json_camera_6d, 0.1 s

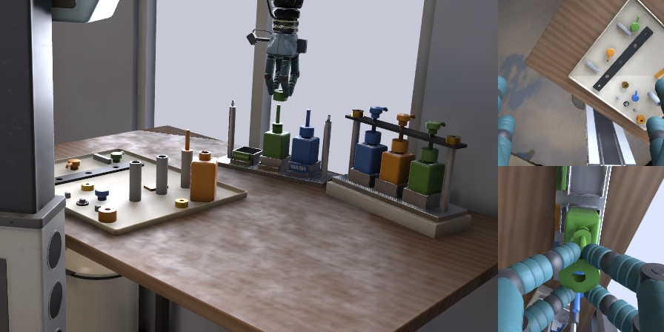R 74 -176 1636, -6 96 28, 37 -24 90, 0, tips 20 -8 128, 19 9 129, -19 10 129, -19 -12 130. L -472 -444 1530, -6 96 27, 99 8 -7, 112, tips 19 66 131, 19 -66 131, -19 -66 131, -19 66 131. Base. Camera 478, 6 -96 -28
{"right": {"position": [0.074, -0.176, 1.636], "rotation": [-0.927, -0.154, 0.343, 0.371, -0.236, 0.898], "gripper": 0.000, "thumb": [0.020, -0.008, 0.128], "index": [0.019, 0.009, 0.129], "middle": [-0.019, 0.010, 0.129], "ring": [-0.019, -0.012, 0.130]}, "left": {"position": [-0.472, -0.444, 1.530], "rotation": [0.086, -0.270, 0.959, 0.995, 0.078, -0.067], "gripper": 0.112, "thumb": [0.019, 0.066, 0.131], "index": [0.019, -0.066, 0.131], "middle": [-0.019, -0.066, 0.131], "ring": [-0.019, 0.066, 0.131]}, "base": [0.000, 0.000, 0.000]}

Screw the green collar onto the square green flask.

{"right": {"position": [0.073, -0.159, 1.643], "rotation": [-0.928, -0.124, 0.351, 0.371, -0.233, 0.899], "gripper": 0.000, "thumb": [0.018, 0.005, 0.122], "index": [0.019, -0.015, 0.115], "middle": [-0.019, -0.014, 0.114], "ring": [-0.019, 0.015, 0.115]}, "left": {"position": [-0.472, -0.444, 1.530], "rotation": [0.086, -0.269, 0.959, 0.995, 0.077, -0.067], "gripper": 0.112, "thumb": [0.019, 0.066, 0.131], "index": [0.019, -0.066, 0.131], "middle": [-0.019, -0.066, 0.131], "ring": [-0.019, 0.066, 0.131]}, "base": [0.000, 0.000, 0.000]}
